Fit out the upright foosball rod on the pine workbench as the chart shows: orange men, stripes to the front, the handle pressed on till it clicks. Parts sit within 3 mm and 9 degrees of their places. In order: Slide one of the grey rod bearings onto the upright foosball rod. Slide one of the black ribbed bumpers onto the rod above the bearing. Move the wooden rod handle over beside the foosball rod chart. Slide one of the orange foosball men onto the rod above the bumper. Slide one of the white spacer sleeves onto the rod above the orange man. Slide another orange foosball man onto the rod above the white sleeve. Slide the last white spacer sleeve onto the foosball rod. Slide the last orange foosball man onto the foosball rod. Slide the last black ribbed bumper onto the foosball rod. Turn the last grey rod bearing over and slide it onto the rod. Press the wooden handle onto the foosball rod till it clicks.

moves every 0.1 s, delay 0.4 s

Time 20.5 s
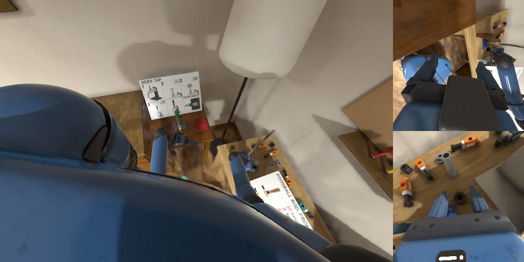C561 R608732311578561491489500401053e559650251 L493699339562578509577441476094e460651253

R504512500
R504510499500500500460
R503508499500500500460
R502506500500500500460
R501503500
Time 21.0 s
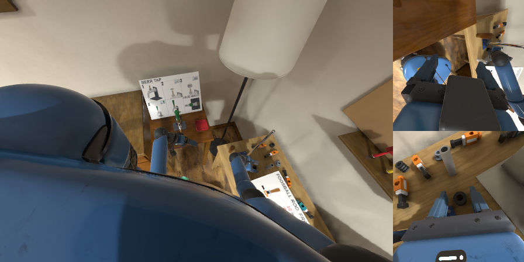C561 R610738311578561491489500401053e560647259 L493699339562578509577441476094e460651253

R500501500500500501461
hold
hold
hold
hold
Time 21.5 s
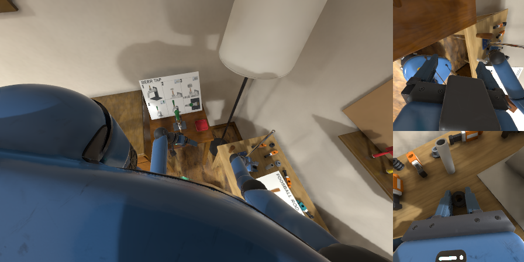C561 R612742311579561491489500401031e561645265 L493699339562578509577441476094e460651253

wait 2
R500497500
R500493500
R500489500
R500486499500500499500
R500482498
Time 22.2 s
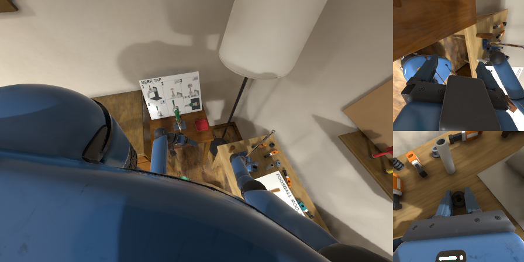C561 R611741311578562491489500401031e561646263 L493699339562578509577441476094e460651253

R498478495499499498500
R490471489497498495500
R482464486495496492500
R480458492495494492500
R481455502496493494500
